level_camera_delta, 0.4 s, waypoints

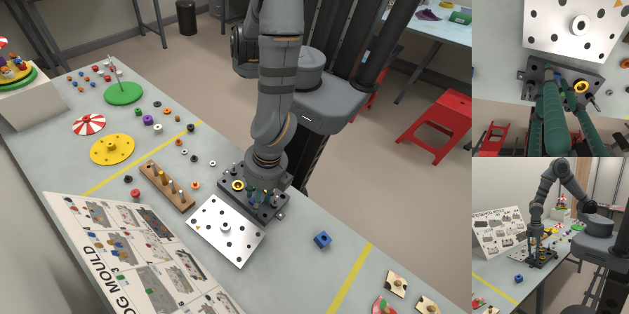R 83 609 333, 0 100 0, -96 0 -28, 46. Base. Camera 657, 3 78 63, 100 -3 0

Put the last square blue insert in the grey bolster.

R500494500500500500501
